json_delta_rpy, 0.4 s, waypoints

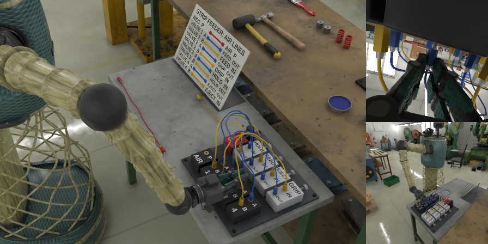R 788 -527 844, 95 30 -6, -30 95 0, 13. Base. Camera 431 -1490 2052, 12 72 -69, 99 -16 0

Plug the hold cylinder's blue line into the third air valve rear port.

{"arm": {"position": {"x": -1.8, "y": 1.0, "z": -10.9}, "rotation": {"roll": 0.3, "pitch": -1.5, "yaw": 0.0}, "grip": 0.00}, "base": {"forward": -0.1, "left": 0.0, "turn_left": 0.0}}
